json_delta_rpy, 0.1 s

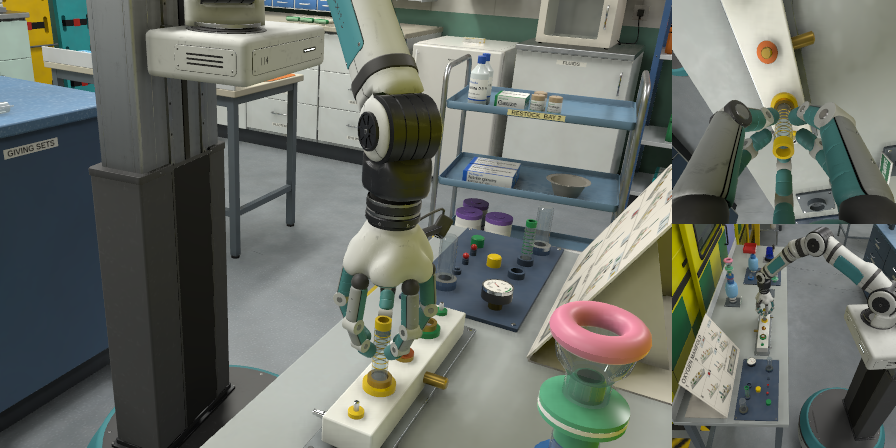R 528 -426 104, -1 0 -100, 24 -97 0, 28, tips 0 -22 147, 20 -6 147, 13 18 146, -13 18 147, -21 -7 146. Base. Camera 720 -1065 515, -35 86 -38, 92 39 4

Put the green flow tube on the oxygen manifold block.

{"arm": {"position": {"x": 0.4, "y": 0.7, "z": 12.1}, "rotation": {"roll": -0.1, "pitch": -0.2, "yaw": 0.2}, "grip": 0.17, "index": {"index_x": 1.1, "index_y": -0.6, "index_z": 0.0}}}
